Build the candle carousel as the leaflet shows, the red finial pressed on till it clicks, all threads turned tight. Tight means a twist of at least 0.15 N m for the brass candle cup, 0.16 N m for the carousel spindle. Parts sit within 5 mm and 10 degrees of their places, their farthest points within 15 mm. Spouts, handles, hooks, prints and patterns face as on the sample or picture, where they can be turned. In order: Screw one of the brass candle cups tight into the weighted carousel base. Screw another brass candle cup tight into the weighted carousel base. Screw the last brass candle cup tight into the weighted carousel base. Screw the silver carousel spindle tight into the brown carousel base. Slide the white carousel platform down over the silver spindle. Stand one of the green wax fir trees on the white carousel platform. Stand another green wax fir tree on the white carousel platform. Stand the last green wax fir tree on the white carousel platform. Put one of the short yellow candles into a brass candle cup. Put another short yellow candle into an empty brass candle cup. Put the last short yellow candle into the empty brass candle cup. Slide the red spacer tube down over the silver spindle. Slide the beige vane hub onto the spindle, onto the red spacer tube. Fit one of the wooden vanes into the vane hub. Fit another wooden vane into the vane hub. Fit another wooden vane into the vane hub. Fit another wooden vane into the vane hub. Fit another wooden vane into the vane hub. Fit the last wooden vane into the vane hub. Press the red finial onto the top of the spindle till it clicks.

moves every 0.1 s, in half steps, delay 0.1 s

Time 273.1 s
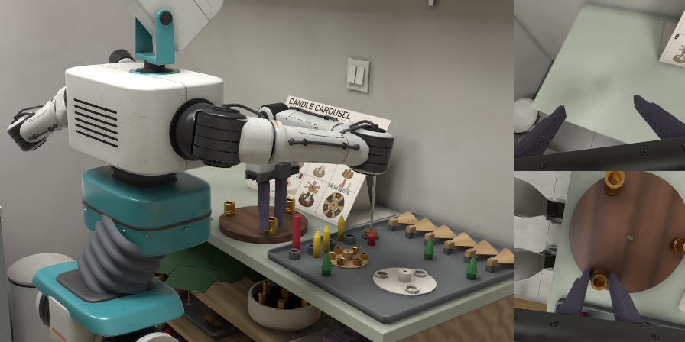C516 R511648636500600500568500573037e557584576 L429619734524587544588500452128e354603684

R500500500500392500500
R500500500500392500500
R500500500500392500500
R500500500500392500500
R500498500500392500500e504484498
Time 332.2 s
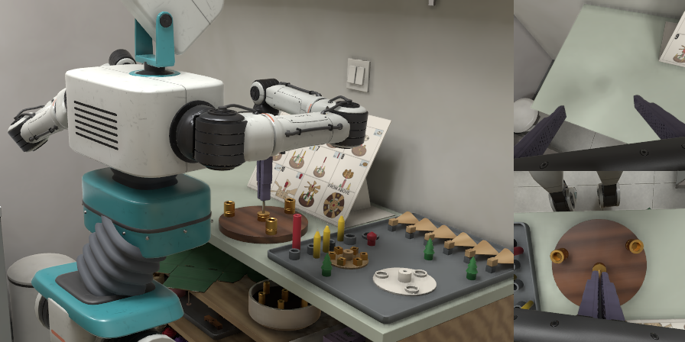C516 R507638658500600500456500590006e547576595 L429619734524587544588500452128e354604684

R500500500500544500500
R500500500500580500500
R500500500500596500500
R500500500500600500500e500500500
R500500500500600500500
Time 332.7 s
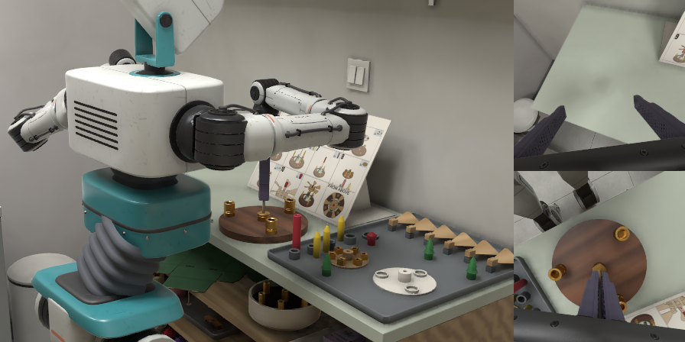C516 R507638658500600500506500600006e546577595 L429619734524587544588500452128e354604684

R500500500500600500500
R500500500500600500500e500500500
R500502500500600500500
R500502500500600500500
R500502500500600500500
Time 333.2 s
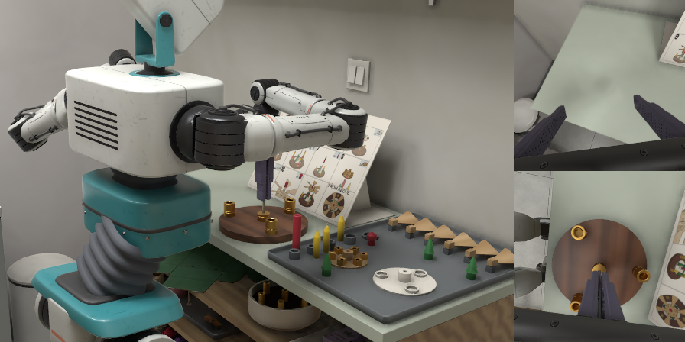C516 R507638658500600500590500544006e546577595 L429619734524587544588500452128e354604684

R500502500500600500500e500502500
R500502500500602500500
R500502500500602500500
R500502500500600500500e500504500
R500502500500600500500
